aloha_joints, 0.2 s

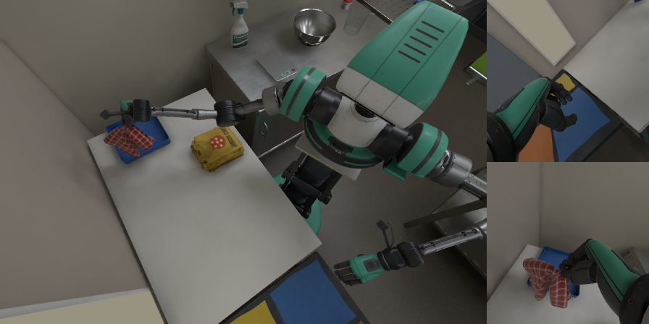R joints 39 46 18 72 -16 -98 81, 419 -737 1113, 27 -24 -93, -51 -86 7, 0, tips 15 39 125, 26 49 125, 4 50 126, -13 47 121, -27 49 109. L joints 72 96 -90 133 77 -22 1, 391 236 1009, 20 -15 -97, -76 60 -25, 29, tips 15 -25 124, 21 -68 126, 4 -69 125, -13 -69 122, -27 -70 109. Torso joints 344. Base. Camera 639 -79 1916, -38 -21 -90, -56 83 5
[1.265, 1.677, -1.579, 2.323, 1.336, -0.391, 0.016, 0.30, 0.015, -0.025, 0.124, 0.021, -0.068, 0.126, 0.004, -0.069, 0.125, -0.013, -0.069, 0.122, -0.027, -0.070, 0.109, 0.686, 0.799, 0.309, 1.256, -0.284, -1.716, 1.418, 0.00, 0.015, 0.039, 0.125, 0.026, 0.049, 0.125, 0.004, 0.050, 0.126, -0.013, 0.047, 0.121, -0.027, 0.049, 0.109, 0.344, 0.000, 0.000, 0.000]

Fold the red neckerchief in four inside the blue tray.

[1.265, 1.677, -1.580, 2.323, 1.336, -0.391, 0.016, 0.30, 0.015, -0.024, 0.124, 0.021, -0.068, 0.126, 0.004, -0.069, 0.126, -0.013, -0.068, 0.122, -0.027, -0.070, 0.109, 0.742, 0.808, 0.276, 1.237, -0.301, -1.726, 1.418, 0.00, 0.017, 0.065, 0.114, 0.020, 0.036, 0.120, 0.005, 0.042, 0.121, -0.013, 0.046, 0.121, -0.027, 0.049, 0.109, 0.344, 0.000, 0.000, 0.000]
